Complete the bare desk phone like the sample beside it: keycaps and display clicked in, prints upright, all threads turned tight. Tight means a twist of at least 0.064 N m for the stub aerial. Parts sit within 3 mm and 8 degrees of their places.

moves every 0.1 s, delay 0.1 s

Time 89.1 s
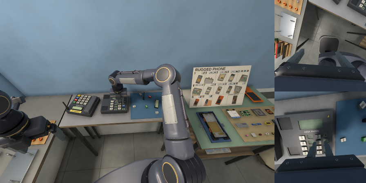C546 R473661378501600500600499507026e537571340 L418606286500600500594500535110e417540208

R561499498500492501500
R564499497499491500500
R563499497499491499500e544490485
R563499497500492499500
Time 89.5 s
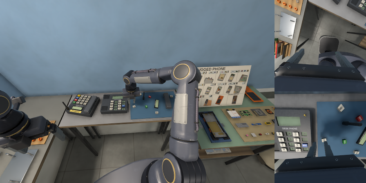C546 R498661377500600500598500519026e556565334 L418606286500600500594500535110e417540208

R553500497500493500500
R539499497500495500500
R521502498500497500500
R508508499
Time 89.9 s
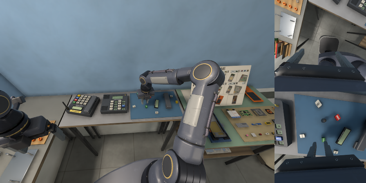C546 R517661376500600500596500527026e566562329 L418606286500600500594500535110e417540208

R502512499
R500512499
R500508499
hold
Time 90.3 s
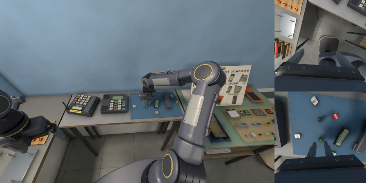C546 R518666376500600500596500528026e566564331 L418606286500600500594500535110e417540208

hold
hold
R500505500
R500511500
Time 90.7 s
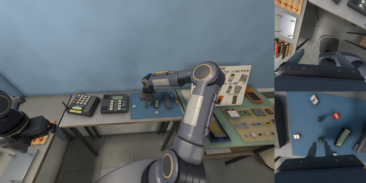C546 R518667376500600500596500528026e565565331 L418606286500600500594500535110e417540208

R501513499
R501511499
R500507499
R500504500
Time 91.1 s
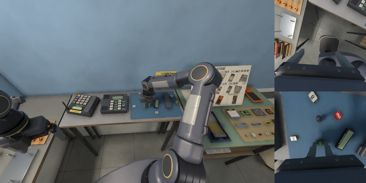C546 R518672376500600500596500528026e565567333 L418606286500600500594500535110e417540208

hold
hold
hold
R500499499500500500474
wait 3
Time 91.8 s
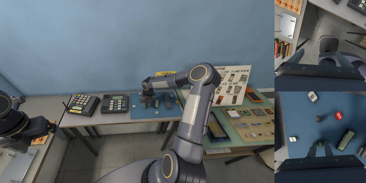C546 R518672377500600500596500528024e565567333 L418606286500600500594500535110e417540208

hold
hold
R500497499
R500491499
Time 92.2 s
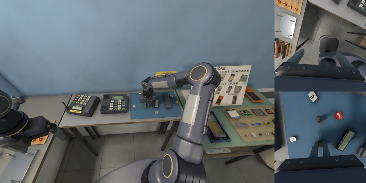C546 R518672377500600500596500528014e565567333 L418606286500600500594500535110e417540208

R494480500500495500500e502495496
R485467502500487500500e499493495
R472464504500475500500e492497500
R458471506500463500500e483506510
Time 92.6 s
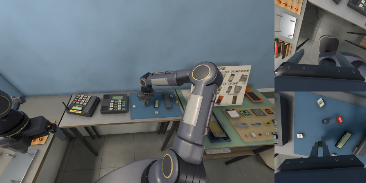C546 R512661378500600500589500545014e564565332 L418606286500600500594500535110e417540208

R450484508500455500500
R445493509500451500500
R445498509500451500500
R446500509501452500500
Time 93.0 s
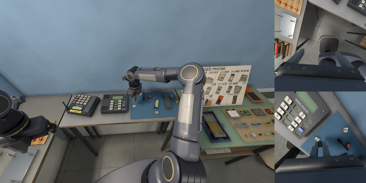C546 R490656382500600499541501591014e552572340 L418606286500600500594500535110e417540208

R455500507501460500500
R468499504501471500500e476518511
R481499502500482501500
R492500501500492501500
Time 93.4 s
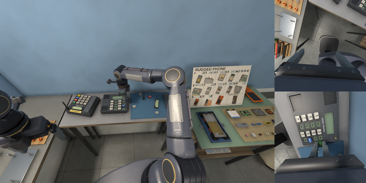C546 R476657384500600500498500600014e542580345 L418606286500600500594500535110e417540208

R498502500
R500505500
R501505499
R501503499
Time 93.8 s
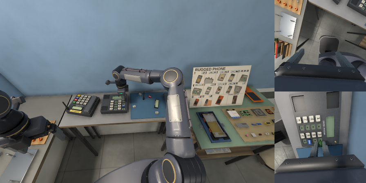C546 R475658384500600500496500600014e541581345 L418606286500600500594500535110e417540208

hold
hold
hold
R500505499
R500511499
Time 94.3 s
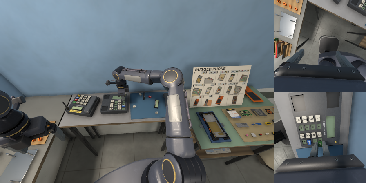C546 R475659384500600500496500600014e541581346 L418606286500600500594500535110e417540208

R501512499
R501509499
R501507499
R501506499
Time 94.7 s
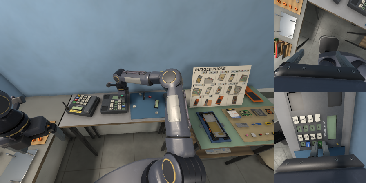C546 R475664384500600500496500600014e540583346 L418606286500600500594500535110e417540208

R501507499
R500508499
R500510499
R500512499500499500500
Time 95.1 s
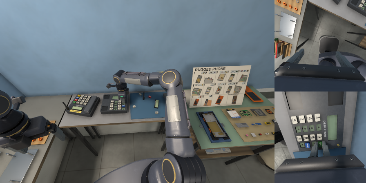C546 R475666385500600500496500600014e540584347 L418606286500600500594500535110e417540209

R500509499
R500505499
R500502499
R500498499
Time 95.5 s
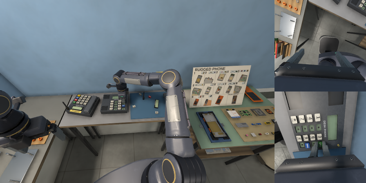C546 R475665384500600500496500600014e540584347 L418606286500600500594500535110e417540208

hold
hold
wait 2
R500498499500500500511
hold
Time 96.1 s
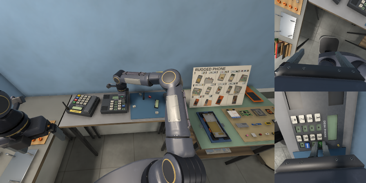C546 R475665384500600500495500600014e540583346 L418606286500600500594500535110e417540208

hold
hold
R501498499
R501494500
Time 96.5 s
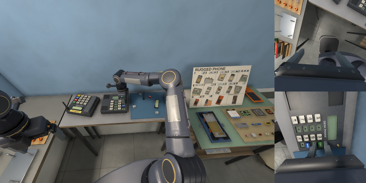C546 R475665384500600500495500600025e540583346 L418606286500600500594500535110e417540208

R503487500500501500500
R512474503500505500500
R524461507500510500500e519482491
R541457513500517500500e528479488
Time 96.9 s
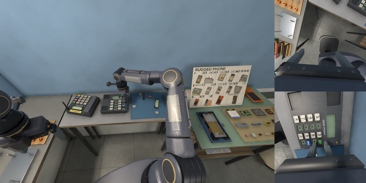C546 R478657385500600500500500600025e544578344 L418606286500600500594500535110e417540208

R554462517500522500500e533479485
R562473520500526500500e534483485
R564487520500527500500e532491488
R562496520500526500500e528496490
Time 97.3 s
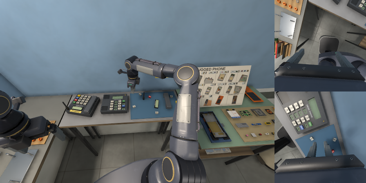C546 R501644393500600500533500595025e558571338 L418606286500600500594500535110e417540208

R559500519500525500500e524499492
R550506515500521500500e519502495
R537514511500516499500e513506499
R520527505500509499500
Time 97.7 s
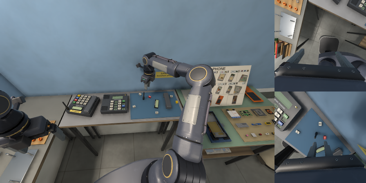C546 R523645400499600500562500579025e566572336 L418606286500600500594500535110e417540208

R509538502
R502541499
R500537499
R499524499
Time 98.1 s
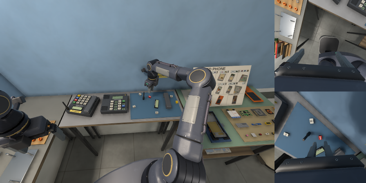C546 R527661401500600500566500575025e567578339 L418606286500600500594500535110e417540208

R500513499
hold
R500500499
hold
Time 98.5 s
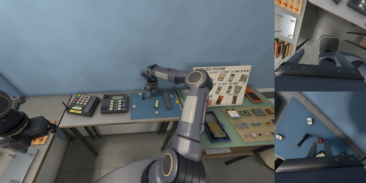C546 R527666401500600500566500575025e567579340 L418606286500600500594500535110e417540208

hold
R500505499
R500511499
R500513499
R500511500
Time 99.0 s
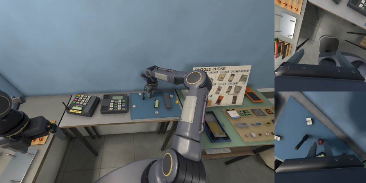C546 R527670401500600500566500575025e567581341 L418606286500600500594500535110e417540208

R501507499
R500504499
R500501499
hold
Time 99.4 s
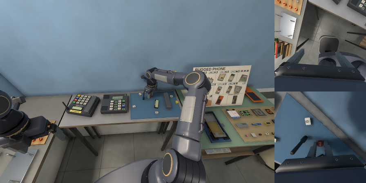C546 R527672401500600500566500575025e566582341 L418606286500600500594500535110e417540208

hold
R500499499500500500475
hold
hold
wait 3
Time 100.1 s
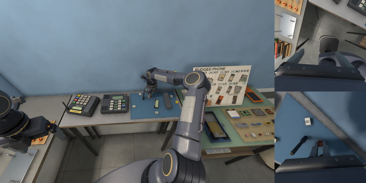C546 R527672401500600500566500575014e566582341 L418606286500600500594500535110e417540208

R500498499
R500493499
R500485499e503496497
R500470499
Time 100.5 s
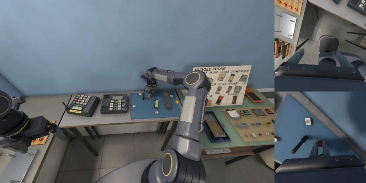C546 R527669401500600500566500575014e567581341 L418606286500600500594500535110e417540208

R501457499
R499450499500502500500
R496454497500505500500
R487467493500516500500
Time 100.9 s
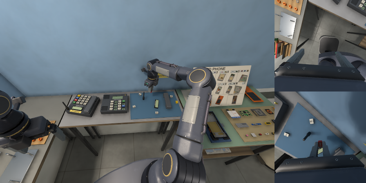C546 R526651401500600500568500573014e566573337 L418606286500600500594500535110e417540208

R478481489500529500500e489488496
R469493485500541500500e484491499
R464498483500548500500
R460500481500552500500
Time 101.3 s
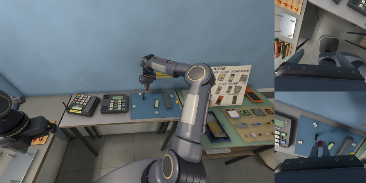C546 R515646396500600500596500528014e560568335 L418606286500600500594500535110e417540208

R460499481500553501500
R461499482500553501500
R462499482500553500500e475493499
R461499482500553500500
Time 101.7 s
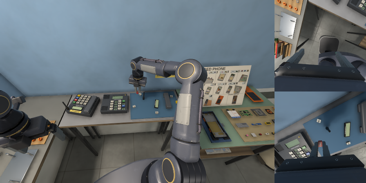C546 R498646389500600500589500454014e549563334 L418606286500600500594500535110e417540208

R461500481500553500500
R461500481500553500500
R463500482500550500500
R469503486501542500500e476499497
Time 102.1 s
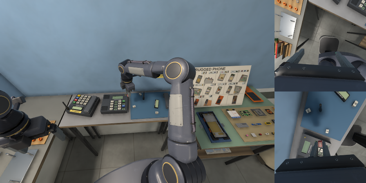C546 R482647381500600500535500406014e536560332 L418606286500600500594500535110e417540208

R478509489501532500500
R489520494500518501500
R496527497500507501500
R500524499
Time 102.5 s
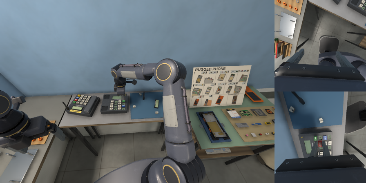C546 R476654379500600500505500400014e531562333 L418606286500600500594500535110e417540208

R501515500
R501506500
hold
hold
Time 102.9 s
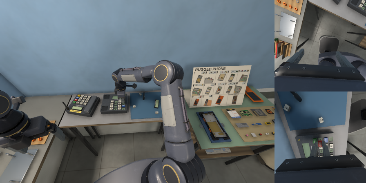C546 R476658379500600500505500400014e530564335 L418606286500600500594500535110e417540208

hold
R501505499
R502511499
R502512499
R501509500
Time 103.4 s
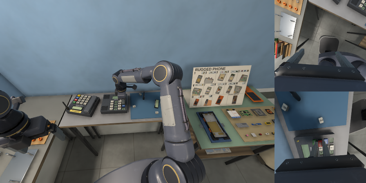C546 R476662379500600500505500400014e529565335 L418606286500600500594500535110e417540208

R500506499
R500504499
R500503499
R501503499
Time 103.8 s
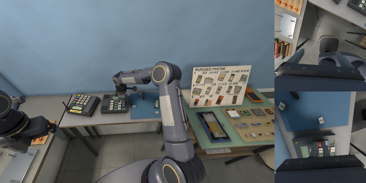C546 R476664379500600500505500400014e529566336 L418606286500600500594500535110e417540208

hold
hold
R501499499
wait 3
R500499499500500500510
R500499500500500500506
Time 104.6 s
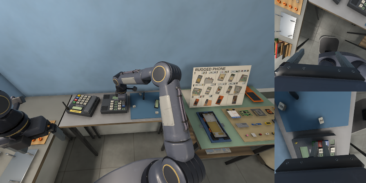C546 R476664379500600500505500400014e529566336 L418606286500600500594500535110e417540208

hold
hold
hold
hold
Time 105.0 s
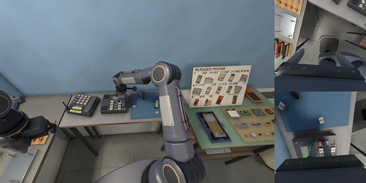C546 R476664379500600500505500400020e529566336 L418606286500600500594500535110e417540208

hold
R501498499
R501495499
R500495499
R500497499
hold
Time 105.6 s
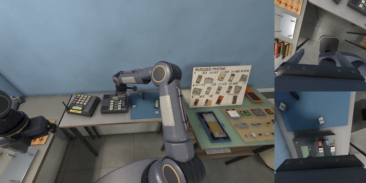C546 R476663379500600500505500400020e529566336 L418606286500600500594500535110e417540208

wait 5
R501499500500500500488
hold
hold
hold
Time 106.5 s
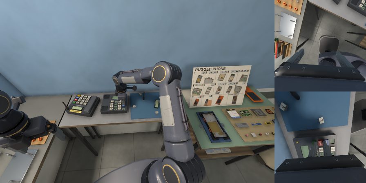C546 R476663379500600500505500400020e529566336 L418606286500600500594500535110e417540208

hold
hold
R501500499
R501502499
R501504499
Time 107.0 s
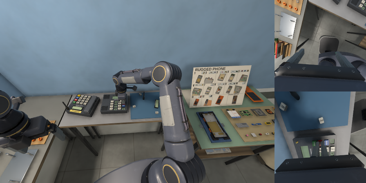C546 R476663379500600500505500400006e529566336 L418606286500600500594500535110e417540208

R501507499
R501508499
R501511499
R501511499
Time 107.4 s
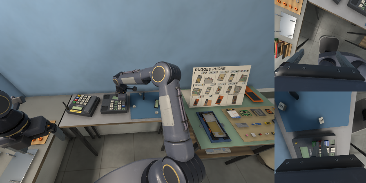C546 R476665379500600501505501400006e529566337 L418606286500600500594500535110e417540209

R501508499
R501504499
R501499499
R501495499
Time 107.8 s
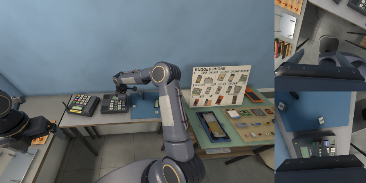C546 R476664379500600500505500400006e529566336 L418606286500600500594500535110e417540208

hold
R501496499
hold
hold
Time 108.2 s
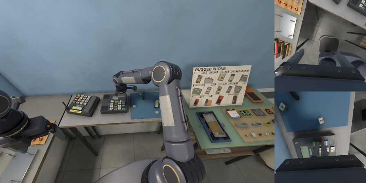C546 R476663379500600500505500400006e529566336 L418606286500600500594500535110e417540208

R502492500500500500519
R505486499500498500500
R519487497500493500500
R534493496500488500500
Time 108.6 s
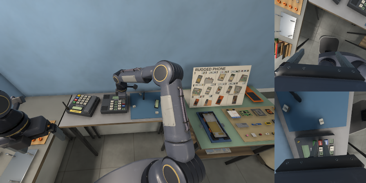C546 R479660378500600500509500400025e532563334 L418606286500600500594500535110e417540208

R544497496500484500500e535491495
R542500496500484500500
R529508497500490500500
R512515498500496500500
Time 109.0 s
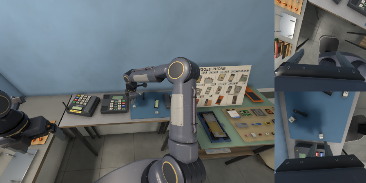C546 R494660377500600500528500404025e543560332 L418606286500600500594500535110e417540208

R503517498
R501514499
R500508499500500500500
hold
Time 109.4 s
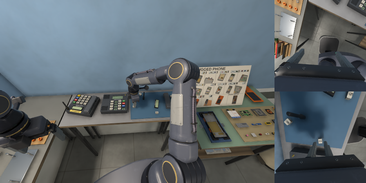C546 R495666377500600500529500404025e543562334 L418606286500600500594500535110e417540208

hold
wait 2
R501505500
R501511500
R501513500
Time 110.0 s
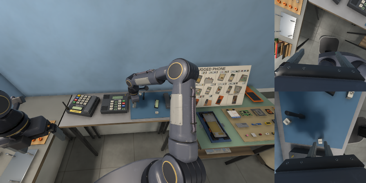C546 R495668377500600500529500404025e542563335 L418606286500600500594500535110e417540208

R501511499
R501508499
R501504499
hold
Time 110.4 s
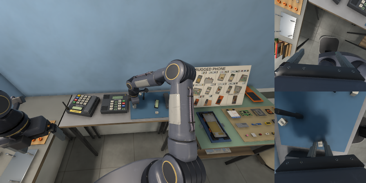C546 R495672377500600500529500404025e542565336 L418606286500600500594500535110e417540208

hold
R500500499500500500475
hold
hold
hold
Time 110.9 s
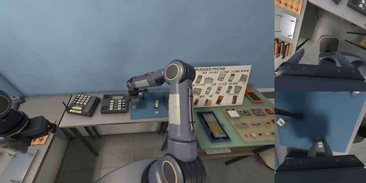C546 R495672377500600500529500404024e542565336 L418606286500600500594500535110e417540208

hold
hold
R501498500
R501493500
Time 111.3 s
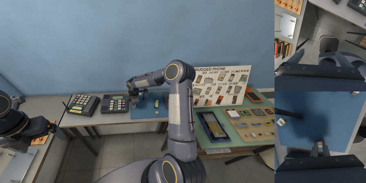C546 R495672377500600500529500404014e542565336 L418606286500600500594500535110e417540208

R500486499500498500500
R496473500500490500500
R491463501500480500500
R486466502500467500500e506497497
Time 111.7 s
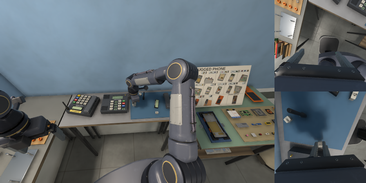C546 R494662378500600500543500410014e543561333 L418606286500600500594500535110e417540208

R483479502500457500500
R481490503500451500500
R480497503500450500500
R479500503500449500500
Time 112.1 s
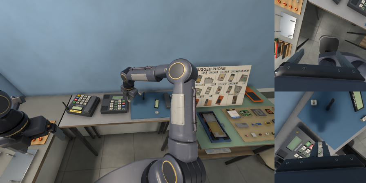C546 R486656379500600500589500455014e542565336 L418606286500600500594500535110e417540208

R479500503500448500500e494518513
R480499503500450500500
R480499504500449500500
R479499503500449501500
